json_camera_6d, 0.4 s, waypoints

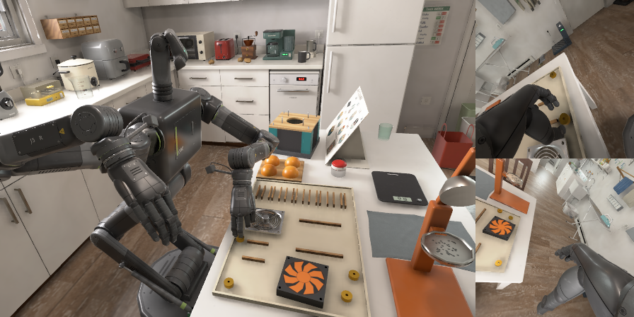R -163 126 598, 5 88 47, 78 26 -57, 96, tips 15 -12 123, 21 106 124, 4 106 125, -13 107 122, -28 104 102. L 4 221 940, 6 88 48, 5 -48 88, 40, tips 15 -19 124, 24 -74 125, 6 -74 125, -10 -40 66, -21 -39 60. Base. Camera 1452, -6 -88 -47
{"right": {"position": [-0.163, 0.126, 0.598], "rotation": [0.628, -0.398, 0.669, 0.777, 0.262, -0.573], "gripper": 0.096, "thumb": [0.015, -0.012, 0.123], "index": [0.021, 0.106, 0.124], "middle": [0.004, 0.106, 0.125], "ring": [-0.013, 0.107, 0.122], "little": [-0.028, 0.104, 0.102]}, "left": {"position": [0.004, 0.221, 0.940], "rotation": [-0.997, 0.029, 0.072, 0.050, -0.480, 0.876], "gripper": 0.040, "thumb": [0.015, -0.019, 0.124], "index": [0.024, -0.074, 0.125], "middle": [0.006, -0.074, 0.125], "ring": [-0.010, -0.040, 0.066], "little": [-0.021, -0.039, 0.060]}, "base": [0.000, 0.000, 0.000]}

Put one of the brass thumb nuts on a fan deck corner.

{"right": {"position": [-0.163, 0.126, 0.598], "rotation": [0.628, -0.398, 0.669, 0.777, 0.262, -0.573], "gripper": 0.096, "thumb": [0.015, -0.012, 0.123], "index": [0.021, 0.106, 0.124], "middle": [0.004, 0.106, 0.125], "ring": [-0.013, 0.107, 0.122], "little": [-0.028, 0.104, 0.102]}, "left": {"position": [0.008, 0.256, 0.960], "rotation": [-0.997, 0.028, 0.072, 0.050, -0.480, 0.876], "gripper": 0.040, "thumb": [0.015, -0.019, 0.124], "index": [0.024, -0.074, 0.126], "middle": [0.006, -0.074, 0.125], "ring": [-0.010, -0.040, 0.066], "little": [-0.022, -0.040, 0.059]}, "base": [0.000, 0.000, 0.000]}
